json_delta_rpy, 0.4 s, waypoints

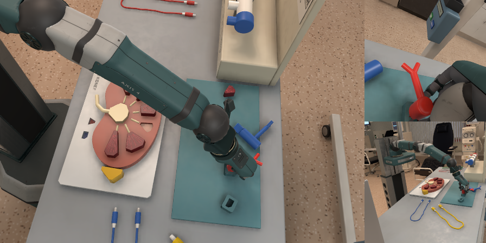R 826 49 899, -13 15 -98, 97 -17 -15, 22, tips 15 21 124, 15 73 125, 6 43 75. Camera 779 -253 1664, -15 42 -90, 90 44 5

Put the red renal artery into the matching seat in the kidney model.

{"arm": {"position": {"x": -0.3, "y": 0.0, "z": 0.2}, "rotation": {"roll": 0.1, "pitch": 0.0, "yaw": 0.1}, "grip": 0.15, "thumb": {"thumb_x": 0.0, "thumb_y": 5.0, "thumb_z": 0.0}, "index": {"index_x": 0.0, "index_y": -4.0, "index_z": 0.0}, "middle": {"middle_x": -0.3, "middle_y": 0.1, "middle_z": 0.3}}}
